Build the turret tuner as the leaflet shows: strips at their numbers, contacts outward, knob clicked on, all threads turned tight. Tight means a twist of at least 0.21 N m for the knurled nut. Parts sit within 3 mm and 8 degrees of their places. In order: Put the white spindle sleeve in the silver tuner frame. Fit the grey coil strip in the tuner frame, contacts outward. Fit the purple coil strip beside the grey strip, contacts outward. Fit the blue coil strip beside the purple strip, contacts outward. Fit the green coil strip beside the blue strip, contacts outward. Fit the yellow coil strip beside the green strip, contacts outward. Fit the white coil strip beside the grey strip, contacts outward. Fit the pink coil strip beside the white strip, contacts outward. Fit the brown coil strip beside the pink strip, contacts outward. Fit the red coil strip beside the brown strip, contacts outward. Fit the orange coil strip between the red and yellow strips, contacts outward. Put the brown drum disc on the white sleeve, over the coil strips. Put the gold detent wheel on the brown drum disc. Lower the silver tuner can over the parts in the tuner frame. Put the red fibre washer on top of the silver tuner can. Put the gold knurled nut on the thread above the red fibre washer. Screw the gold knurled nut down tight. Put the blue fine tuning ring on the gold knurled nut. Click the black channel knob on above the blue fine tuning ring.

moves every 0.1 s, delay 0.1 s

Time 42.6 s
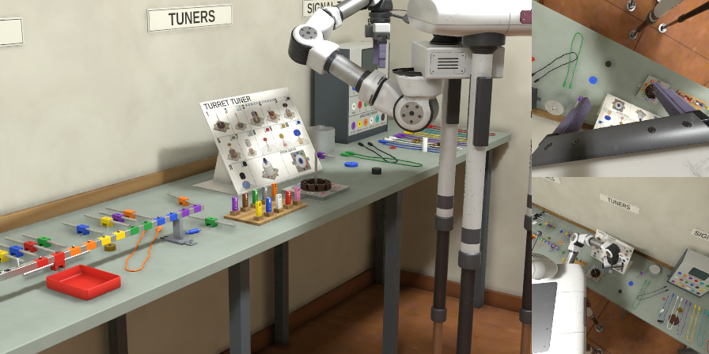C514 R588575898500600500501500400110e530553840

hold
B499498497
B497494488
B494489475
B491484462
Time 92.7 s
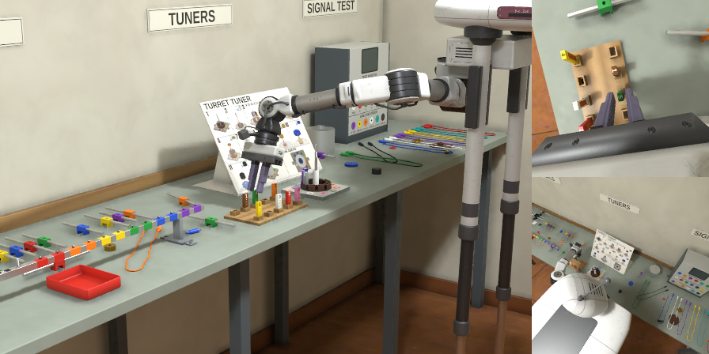C514 R493652810478593470420500560020e591578803

R500500500
R500500500500500500487
hold
R500500500
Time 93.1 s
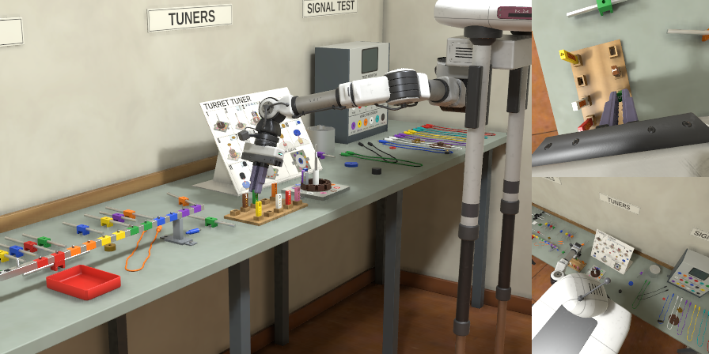C514 R493652810478593470420500560008e591578803

hold
R500500500500500500497
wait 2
R500485500500501500500
R502471502500505500500
R507464509500518500500
R513467517500532500500
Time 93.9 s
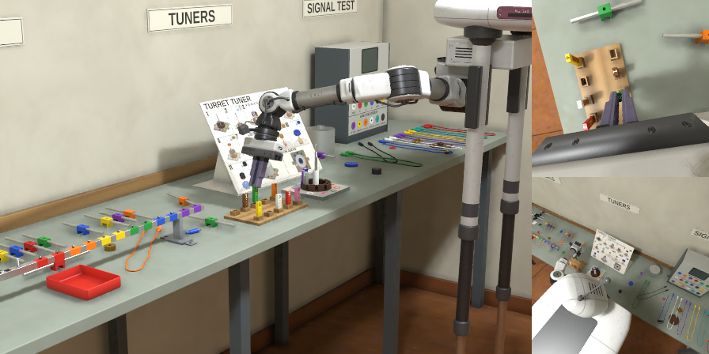C514 R494646810477593471422500562008e592575802

R516476522500541500500
R518485524500545500500
R518490525500547500500
R518491525500547500500
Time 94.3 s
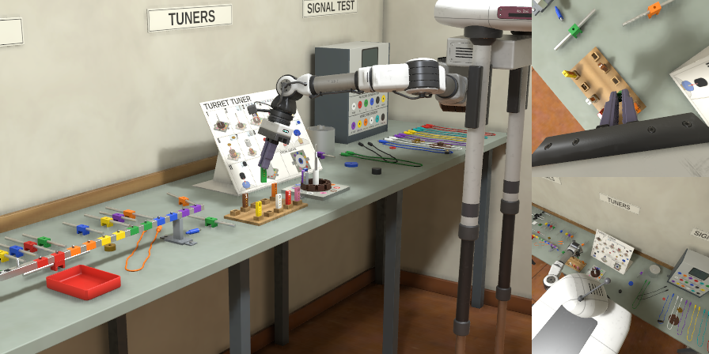C514 R500636819465593487465500594008e605571796

R517491525500547500500
R517491525501547500500
R518491524501547500500
R518491524500547500500
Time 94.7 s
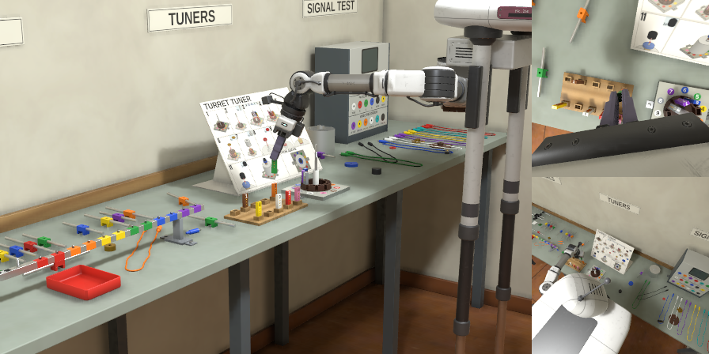C514 R508632829465593512532500595008e613576791

R518491524500547500500
R518491525500547500500
R518491525500547500500
R518491525500547500500
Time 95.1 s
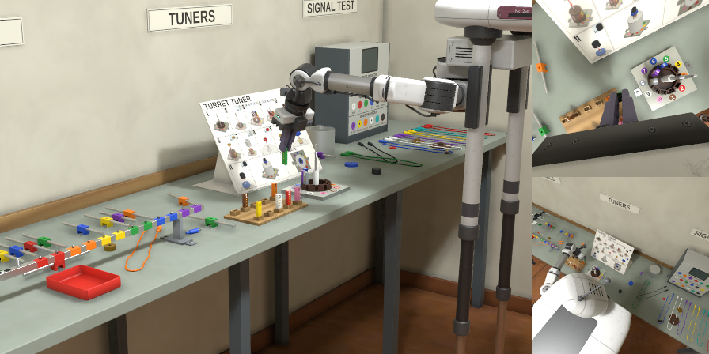C514 R515628839480593532585500553008e611582790

R518491525500547500500
R518492525500546500500
R518493525500546500500
R517496525500547500500
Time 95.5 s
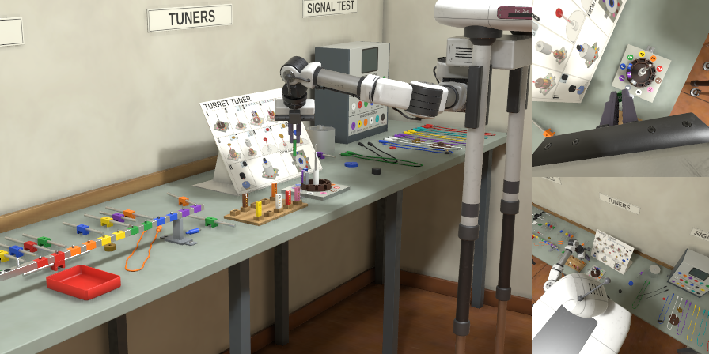C514 R523624850504593537599500488008e603585794

R517500525500547500500e474491517
R518506525500546500500e479478517
R518517524500545500500e480482517
R516528522500542500500e482488516
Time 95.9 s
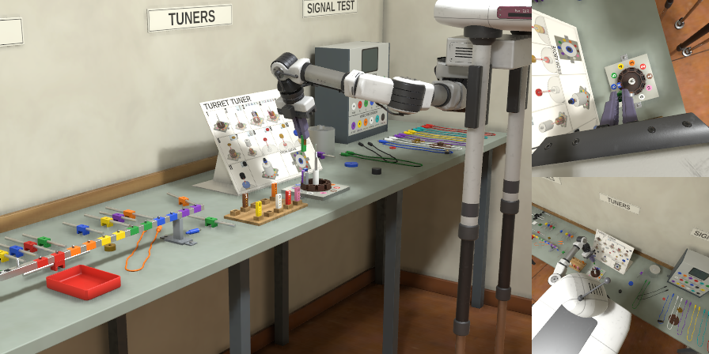C514 R531624860527593526570500428008e593581801

R511538516500530500500e485499512
R506541509500517500500
R502536503500507500500
R501527500
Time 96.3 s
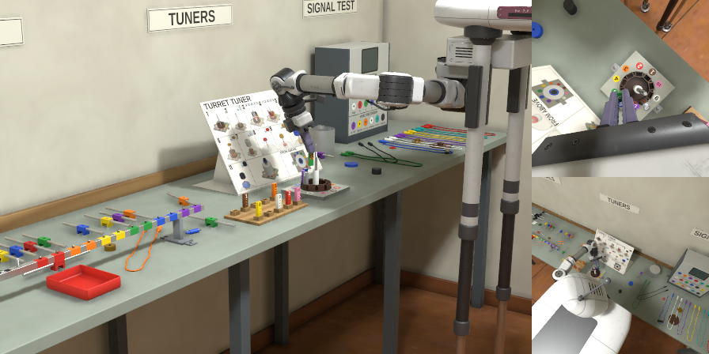C514 R536638867536593512531500405008e586581806

R500514500
hold
hold
R500500500
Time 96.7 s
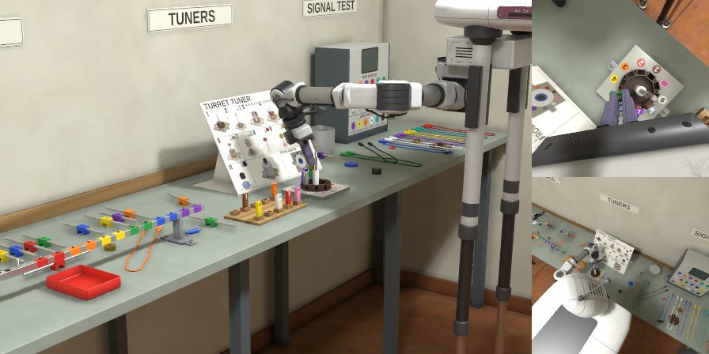C514 R536646867536593511529500404008e586585806

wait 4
R500501500
R500503500
R501504500
R501505500
R500505500
